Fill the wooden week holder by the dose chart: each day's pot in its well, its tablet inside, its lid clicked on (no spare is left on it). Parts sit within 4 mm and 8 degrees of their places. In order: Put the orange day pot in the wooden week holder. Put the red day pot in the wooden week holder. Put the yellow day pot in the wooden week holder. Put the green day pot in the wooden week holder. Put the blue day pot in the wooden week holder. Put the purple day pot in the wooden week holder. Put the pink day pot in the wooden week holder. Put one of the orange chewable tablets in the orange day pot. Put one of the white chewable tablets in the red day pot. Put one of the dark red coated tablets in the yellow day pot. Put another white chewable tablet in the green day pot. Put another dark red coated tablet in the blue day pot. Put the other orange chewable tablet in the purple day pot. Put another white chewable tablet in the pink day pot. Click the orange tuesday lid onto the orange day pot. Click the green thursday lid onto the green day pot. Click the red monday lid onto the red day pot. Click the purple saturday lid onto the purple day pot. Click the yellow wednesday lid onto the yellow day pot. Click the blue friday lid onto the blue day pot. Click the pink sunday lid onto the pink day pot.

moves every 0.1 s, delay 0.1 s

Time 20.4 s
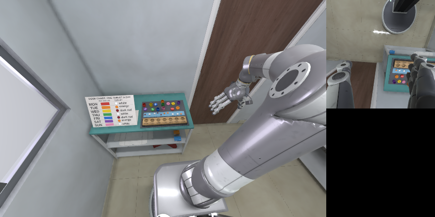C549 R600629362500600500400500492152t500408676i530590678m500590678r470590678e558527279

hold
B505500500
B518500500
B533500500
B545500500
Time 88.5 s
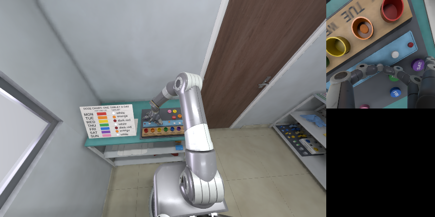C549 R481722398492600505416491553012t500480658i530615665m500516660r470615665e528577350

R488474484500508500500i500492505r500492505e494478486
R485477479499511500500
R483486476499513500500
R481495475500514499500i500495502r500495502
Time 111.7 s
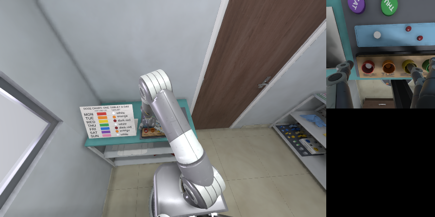C549 R471717376497600500600503497151t500412676i530624657m500587678r470622660e493562330

R498500501m500498501
R499500501m500497501
hold
Rm500497501
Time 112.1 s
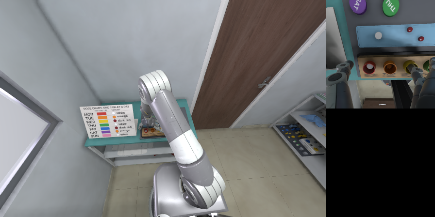C549 R470717377497600500600503497151t500412676i530624657m500587678r470622660e492563329

R500498500
R500495500m500497501
R500490500
R500485500m500501500
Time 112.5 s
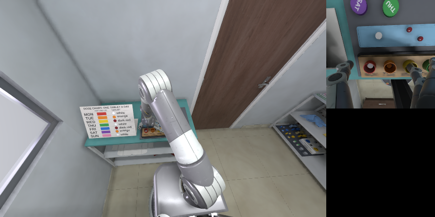C549 R470715376497600500600503497149t500412676i530624657m500584679r470622660e493562329

R502484498
R507486496
R515491491
R522496487
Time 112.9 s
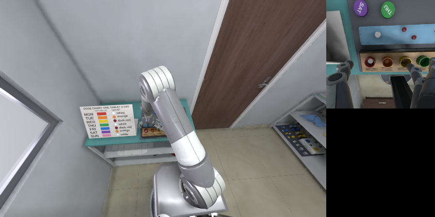C549 R472709375497600501600503497150t500412676i530624657m500586678r470622660e495557326

R525498485
R524499486
R514500491
R504500497
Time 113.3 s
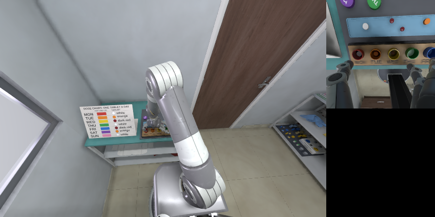C549 R482708369497600500600503496150t500412676i530624657m500586678r470622660e500552324

R500500500
hold
hold
Rt500509500m500492500r500503497
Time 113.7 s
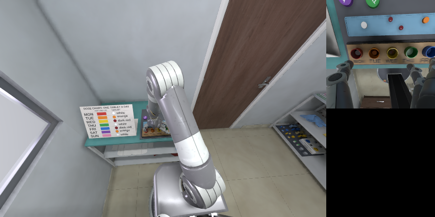C549 R483708368497600500600503497150t500412676i530624657m500586678r470622660e501552324

Rt500512500m500489500
Rt500511500m500489500
Rt500508499m500490499
Rt500506499m500490499
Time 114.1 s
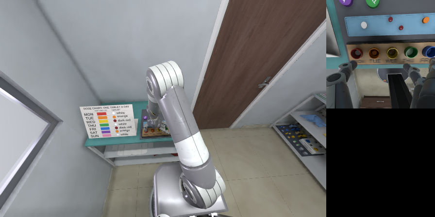C549 R483708369497600500600503497127t500423676i530624657m500574679r470621660e501552324

Rt500505500m500489500
Rt500506500m500488500
Rt500508500m500488500
Rt500509500m500488500
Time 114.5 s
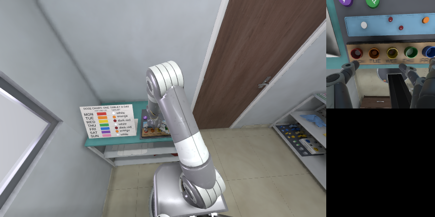C549 R483708369497600500600503497108t500429676i530624657m500560678r470621661e501552324

Rt500509500m500488500
Rt500509500m500488495
Rt500509500m500488490
Rt500509500m500487483
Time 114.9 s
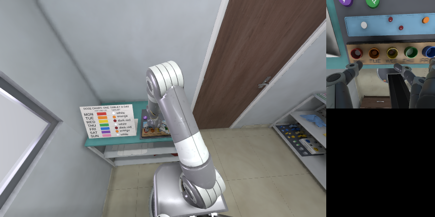C549 R483708369497600500600503497082t500439676i530624657m500545675r470621661e501552324

Rt500509500m500489487
Rt500509499m500490492
Rt500511492m500490497
Rt500512487m500494499
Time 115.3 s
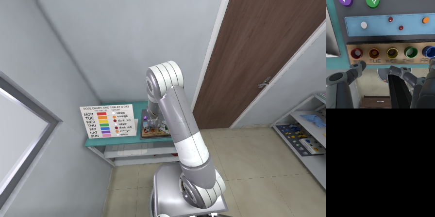C549 R483708369497600500600503497058t500449676i530624657m500531661r470621661e501552324

Rt500512484m500495500
Rt500512488
Rt500509493
Rt500507498
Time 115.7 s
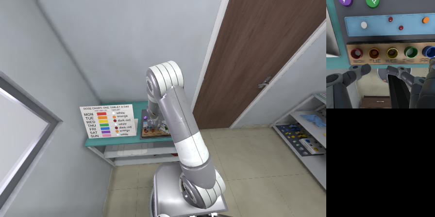C549 R483708369497600500600503497036t500465659i530624657m500525660r470621661e501552324

Rt500505500
Rt500505501
Rr500503497
hold
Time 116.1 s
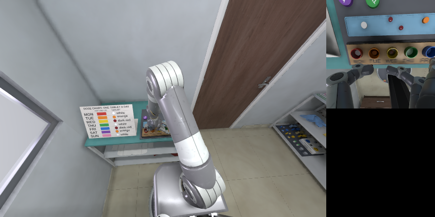C549 R483708369497600500600503497029t500472658i530624657m500524660r470621661e501552324

hold
R500500501r500503497
R498500503
R495500509500499498500r500503497
R491500516500499497500r500503497
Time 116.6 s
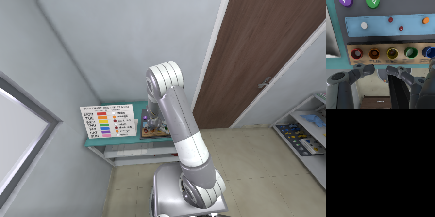C549 R482708369497600500600503497028t500473658i530624657m500524660r470619662e501552324

R486500524500499496500r500503497
R483500531500499495500r500503497
R481500534500499494500
R481500535500498494500r500505496e481524509
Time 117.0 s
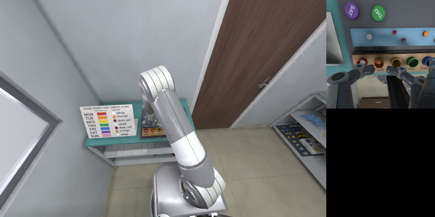C549 R477708380503600500600497498027t500473658i530624657m500524660r470616664e493558326

R482500532501498495500r500506495
R485501527501499496500
R489504519501499497500r500505496
R494510511r500505496
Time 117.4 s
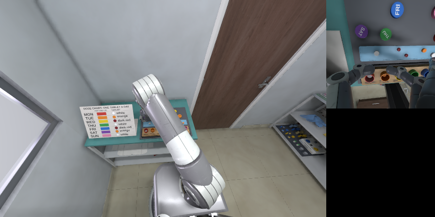C549 R470708394511599500599489501027t500473658i530624657m500524660r470619662e486568329

R498516505500500499500r500505496
R500521502r500503497
R500520500
R500513500
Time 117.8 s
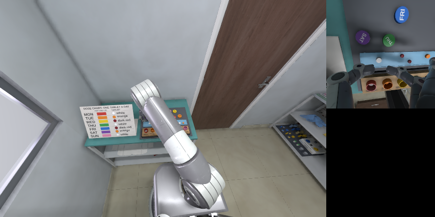C549 R468715397513599499599487501027t500473658i530624657m500524660r470623658e482576332

R500506500
hold
hold
R500500500
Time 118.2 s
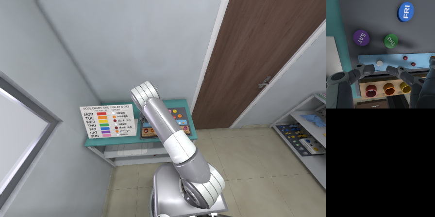C549 R468719397513599500599487501027t500473658i530624657m500524660r470624657e482578333

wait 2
R501507499
R501514499t500504500m500496500
R501515500t500505500m500495500
R500511501m500495500
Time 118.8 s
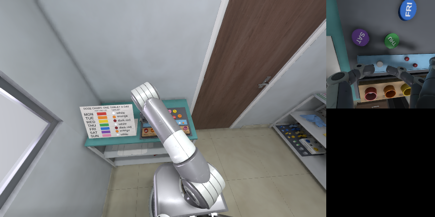C549 R468722397513599500599487501026t500474658i530624657m500524660r470624657e481580334

R500506500t500504500m500495500
R500503499t500503500m500495500
Rt500503500m500495500
Rt500504500m500495500
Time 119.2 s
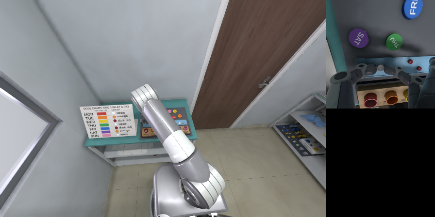C549 R468725397513599500599487501015t500479658i530624657m500517660r470624657e481583335

Rt500504500m500495500
Rt500501498i500499501m500497498r500499501
R501499500t500502497i500494505m500494496r500493506
R501495500i500493506
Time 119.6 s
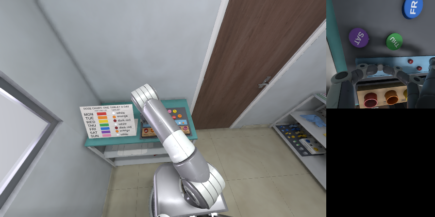C549 R468725397513599500599487501012t500480659i530624657m500515661r470624657e481582335

R501489500500499500500t500504498i500492506m500493497r500492506
R505480498500494500500i500492506r500492506
R510474495500489500500i500492506r500492506
R517474491500483500500i500492505r500492505
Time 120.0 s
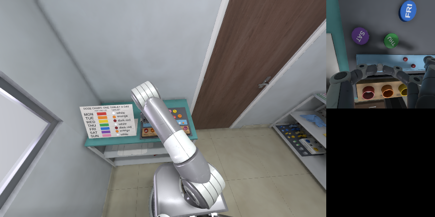C549 R470719396513599501599487507012t500480658i530615665m500515661r470614665e483578333

R522478488500477500500i500492505r500492505
R526486487500473500500i500492505r500493504
R528494486500471499500i500493504r500493504
R528499486499470499500i500494504m500493496r500494503
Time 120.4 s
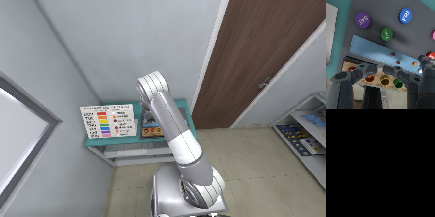C549 R480711391511599506589487543012t500480658i530605671m500515661r470605671e491565330

R528500486499470500500
R529500486499471500500e531485503
R529500486500471500500
R529500486500471500500
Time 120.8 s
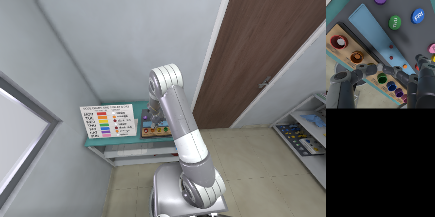C549 R492711384508599510560487579012t500480658i530601674m500515661r470600673e502557330

R528500486499471500500
R525500487499474500500
R522500489500478500500
R515500493500484500500
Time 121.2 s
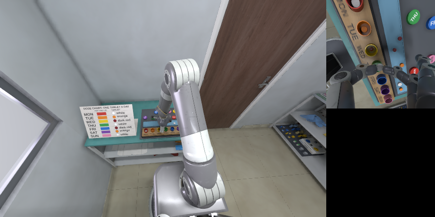C549 R504711378503599513522487597012t500480658i530600674m500515661r470600673e515553330

R508500496499491500500
R505500498499496500500
hold
hold
